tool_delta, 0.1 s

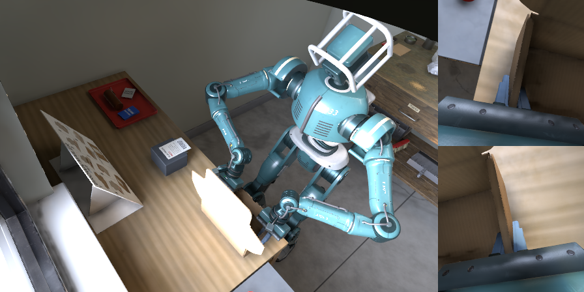R 117 1085 720, -30 92 -25, -65 0 76, 9. L 268 1083 533, -32 91 -26, -64 0 76, 10. Base. Camera 1957, 8 74 67, 99 -11 0

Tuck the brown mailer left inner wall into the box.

R497502508499501500491 L494498515500499500497 B500500500
